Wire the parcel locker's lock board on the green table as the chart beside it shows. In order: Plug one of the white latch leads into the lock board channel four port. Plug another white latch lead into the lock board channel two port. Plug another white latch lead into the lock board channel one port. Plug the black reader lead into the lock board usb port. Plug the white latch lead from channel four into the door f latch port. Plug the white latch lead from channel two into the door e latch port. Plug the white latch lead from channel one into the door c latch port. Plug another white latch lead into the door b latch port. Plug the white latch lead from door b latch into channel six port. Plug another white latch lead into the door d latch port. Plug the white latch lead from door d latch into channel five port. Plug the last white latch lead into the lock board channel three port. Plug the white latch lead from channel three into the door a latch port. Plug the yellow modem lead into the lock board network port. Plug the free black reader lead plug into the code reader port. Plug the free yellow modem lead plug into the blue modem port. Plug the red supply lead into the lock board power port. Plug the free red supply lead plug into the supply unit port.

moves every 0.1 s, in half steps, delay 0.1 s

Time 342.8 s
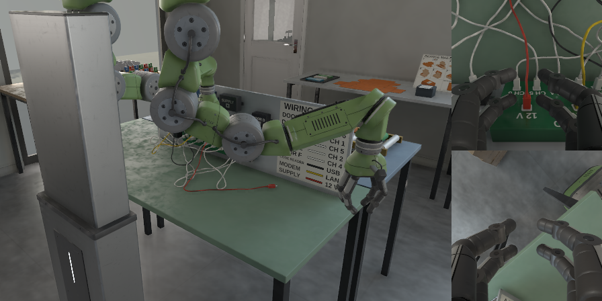C521 R585615457500600500400500492024t519480647i518520647m482520647r482480647e510569456 L483616617503600504426500567024t519520647i518480646m482480647r482520647e435560555

L452450416494500505500
L475460402494500505500
Re502498500 L501472394494500505500e479498446
Re500496500 L524486391494500505500e490510455
Re500494500 L539494394e494516460
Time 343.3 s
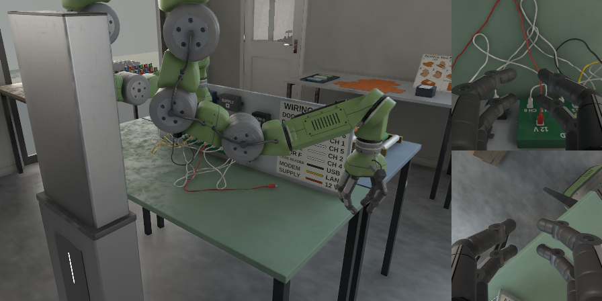C521 R585615456500600500400500492024t519480647i518520647m482520647r482480647e510569456 L477606594501600501426500567024t519520647i518480646m482480647r482520647e425558539

L545500396e497508464
L547502395
L549502395
L551502395
L553504397
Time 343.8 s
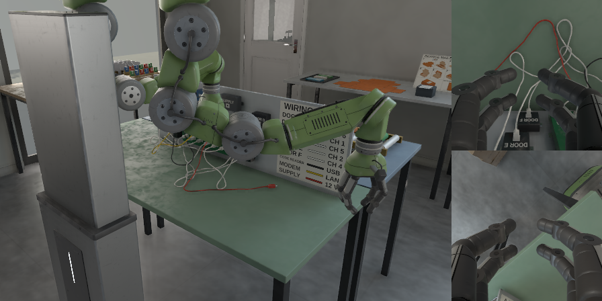C521 R585615457500600500400500492024t519480647i518520647m482520647r482480647e510568456 L491606565499600501426499567024t519520647i518480646m482480647r482520647e424559529

L553504401
L554504409
L551504419
L544504434
L536504449
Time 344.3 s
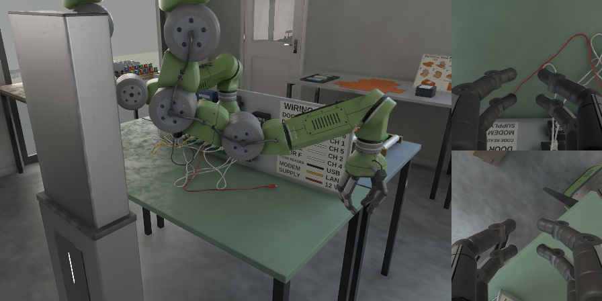C521 R586615457500600500400500492024t519480647i518520647m482520647r482480647e510568456 L504607543499600500426499567024t519520647i518480646m482480647r482520647e430558525

L525502464
L514502477
L505500488
hold
hold
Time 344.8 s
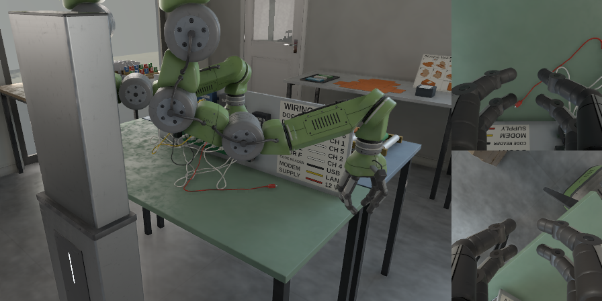C521 R585615457500600500400500492024t519480647i518520647m482520647r482480647e509568456 L508608538499600500426500567024t519520647i518480646m482480647r482520647e433557525

hold
B504502500
B514509500
B527517500
B536522500
B535522500
